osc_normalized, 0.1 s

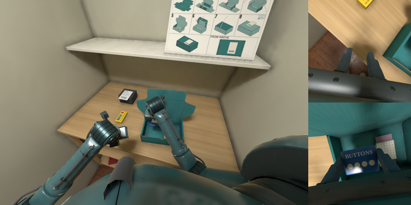R 461 -119 119, 31 -12 -94, -38 -93 0, 75. L 402 93 135, 44 3 -90, 4 -100 -1, 34. Base. Head -14 43. Camera 110 -19 607, 71 -17 -68, -24 -97 0

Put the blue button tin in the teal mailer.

[0.005, 0.001, -0.116, 0.002, 0.003, 0.008, -0.31, 0.000, 0.000, 0.000, 0.000, 0.000, 0.000, 0.37, 0.000, 0.000, 0.000, 0.000, 0.000]
